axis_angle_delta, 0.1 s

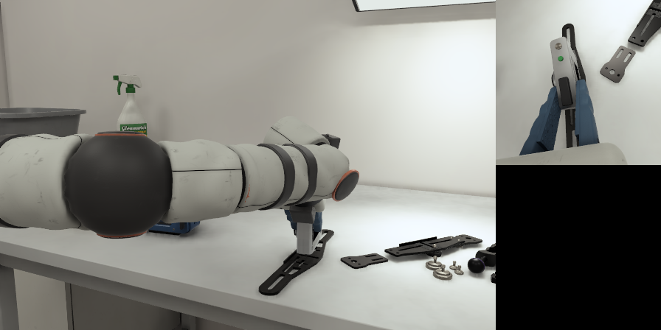R 507 -475 77, 72 7 -69, 12 -99 1, 25. Camera -174 -678 298, 89 42 -17, 43 -90 0

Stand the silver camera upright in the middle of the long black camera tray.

position: -0.1 0.1 -1.0; rotation: 0.86 0.41 0.30 0.8; gripper: 0.0
